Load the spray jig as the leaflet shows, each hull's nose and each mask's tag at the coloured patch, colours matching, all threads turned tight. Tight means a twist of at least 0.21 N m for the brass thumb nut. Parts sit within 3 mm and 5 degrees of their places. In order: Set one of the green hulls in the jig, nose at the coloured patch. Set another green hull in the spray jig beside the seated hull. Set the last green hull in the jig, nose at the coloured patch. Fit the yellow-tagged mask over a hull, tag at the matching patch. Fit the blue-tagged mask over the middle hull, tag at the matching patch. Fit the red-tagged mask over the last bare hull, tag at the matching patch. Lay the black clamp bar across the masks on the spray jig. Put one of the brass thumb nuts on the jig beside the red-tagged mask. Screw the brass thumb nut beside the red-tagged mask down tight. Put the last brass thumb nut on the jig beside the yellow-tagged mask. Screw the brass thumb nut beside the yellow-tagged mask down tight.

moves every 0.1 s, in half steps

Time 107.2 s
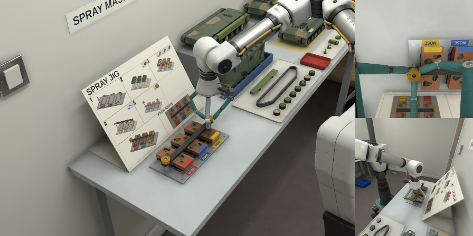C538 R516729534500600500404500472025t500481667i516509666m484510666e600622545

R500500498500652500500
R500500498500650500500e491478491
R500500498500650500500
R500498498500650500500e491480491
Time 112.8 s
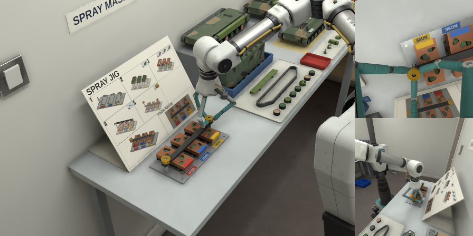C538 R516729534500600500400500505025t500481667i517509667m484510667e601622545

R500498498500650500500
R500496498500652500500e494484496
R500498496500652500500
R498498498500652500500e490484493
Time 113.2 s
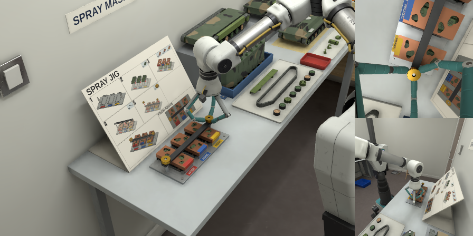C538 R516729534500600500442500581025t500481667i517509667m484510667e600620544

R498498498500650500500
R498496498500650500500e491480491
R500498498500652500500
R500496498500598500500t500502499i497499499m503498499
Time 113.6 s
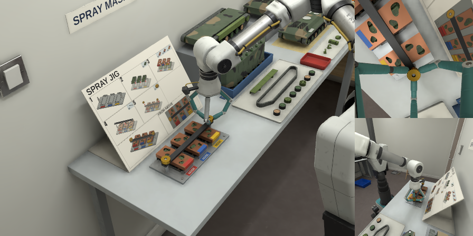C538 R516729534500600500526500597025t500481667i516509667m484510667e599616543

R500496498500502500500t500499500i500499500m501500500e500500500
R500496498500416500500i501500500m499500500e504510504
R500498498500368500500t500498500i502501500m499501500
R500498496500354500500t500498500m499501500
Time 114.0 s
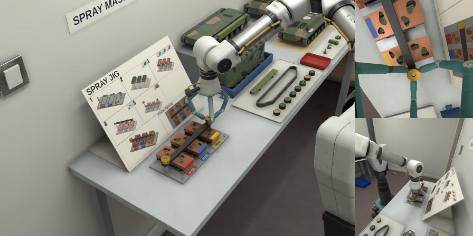C538 R516729534500600500483500598029t500479667i518510667m482510667e599617543

R500500498500350500500t500497500i502501500m499502500e507524511
R500498498500348500500t500495500i504503500m495503500
R500498498502348500500e508516507
R500498496500348500500i503502500
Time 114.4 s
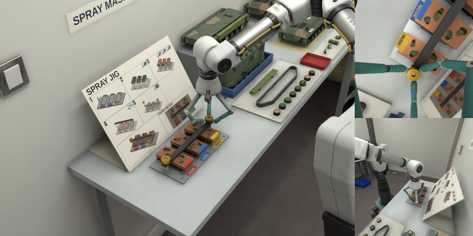C538 R516729534500600500412500548039t500474667i522513667m478513668e600621544

R500498496500350500500e506520506
R500498498500350500500
R500498498500350500500e504514504
R500498498502348500500
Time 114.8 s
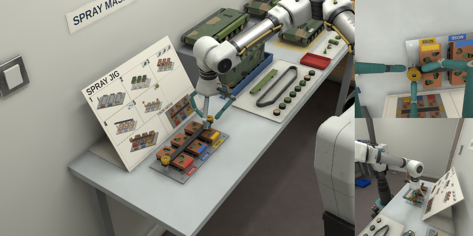C538 R516729534500600499408500461040t500474667i523513667m477513668e601624545

R498496498502348500500e504514504
R500498496500348500500
R500498496500350500500e504516504
R500498496500350500500
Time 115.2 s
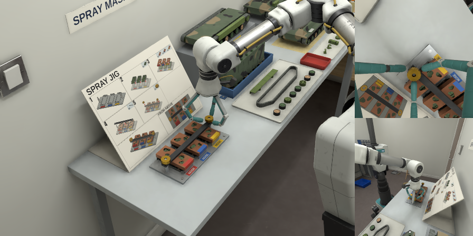C538 R516729534500600500473500404040t500474667i523513667m477513668e602626546

R500496498500350500500e504508502
R500498498500348500500
R500498498500348500500e502510502
R500498496500348500500
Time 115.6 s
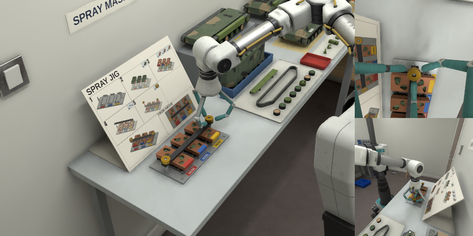C538 R516729534500600500559499419040t500474667i523513667m477513668e602628547

R500498498502350500500e504508502
R500498498500350502500t500505500i496498500m504497500
R500498498500348502500e504508502
R500498496500376500500t500505500i496498500m504497500
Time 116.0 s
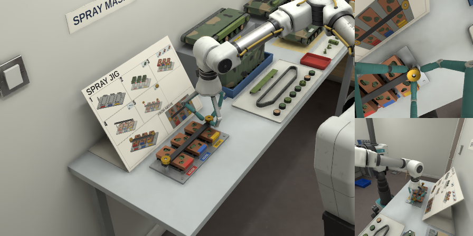C538 R516729534500600500600500495032t500478667i519511667m481511667e603629547

R500496496500424500500t500505500i496498500m504498500
R498498496500466500500t500502499i498499499m503499499
R500498498t500504498i495497498m505497498
R500498498i495497497m506497497
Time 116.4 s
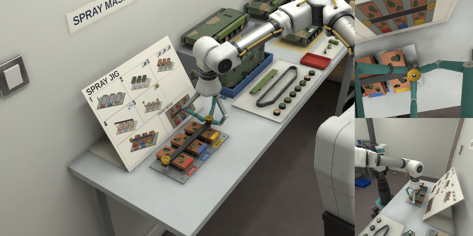C538 R516729534500600500598500518026t500481667i517510667m483509667e603630547

Rt500505498i494496497m506497497
R500496498500510500500m506497497
R500496498500550500500
R500496498500598500500e500498500
R500498498502632500500m506496497
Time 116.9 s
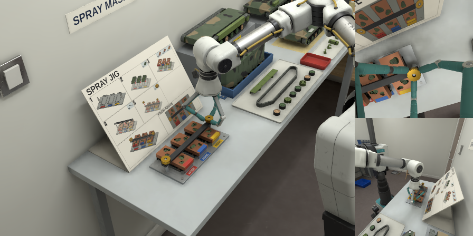C538 R516729534500600500600500494025t500481667i517509667m483510667e603630547

R500498498502646500500e498490498
R500496498500650500500
R500496498500652500500e496492498
R500498498500652500500e496492498
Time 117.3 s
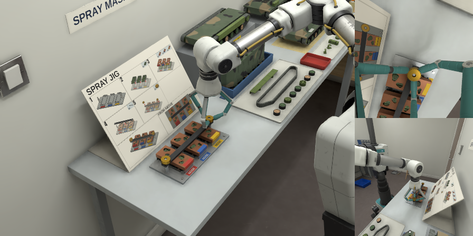C538 R516729534500600500559500419025t500481667i517509667m483510667e603628547

R500498498500652500500
R500496496500652500500e498492498
R500496498500652500500e494486496
R500496498500652500500
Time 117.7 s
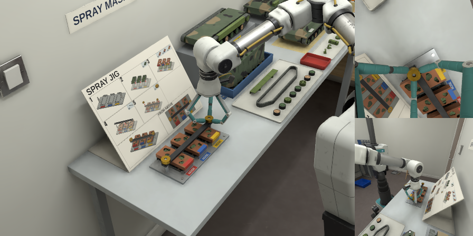C538 R516729534500600500473500404025t500481667i517509667m484510667e602626546

R500498498500652500500e494486496
R500498498500650500500
R498498498500650500500
R498496496500652500500e498492498
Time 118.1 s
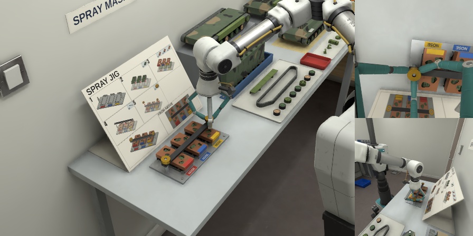C538 R516729534500600500408500461025t500481667i517509667m484509667e601624546

R500496496500652500500i493498497e496486496
R500496498500652500500
R500498498500650500500e494486496
R498498498500652500500
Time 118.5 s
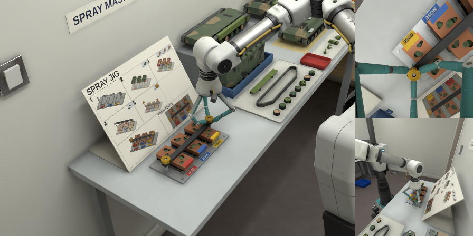C538 R516729534500600500412500548025t500481667i517509667m484509667e600621545

R498498498500652500500e495482492
R500496498500652500500
R500496498500650500500e492484493
R500498498500650500500
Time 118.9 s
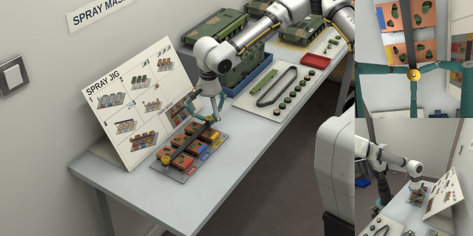C538 R516729534500600500483500599025t500481667i516509667m483509667e599618543

R498498498500634500500t500504498i496498498m504497497e493480491
R500496498500552500500t500501499i499499499m502499499
R500496498500456500500t500499500i501500500m500501500
R500498498500386500500t500499500i501501500m499501500e507520509
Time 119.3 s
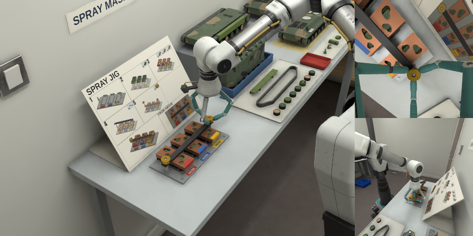C538 R516729534500600500523500597027t500480667i517510667m482509667e598616543

R500498498500358500500t500498500i502501500m499501500
R500498496500352500500t500498500i502501500m498501500
R500498496500350500500t500495500i504502500m496503500e509520509
R500498498500350500500i504502500m496503500
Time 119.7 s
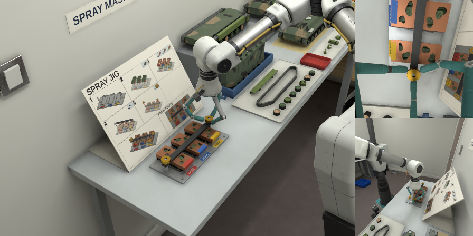C538 R516729534500600500442500581033t500477667i519511667m480511667e600620544

R500498498500348500500e508518507
R500498498500348500500
R500498498500348500500e504514504
R500498496500350500500
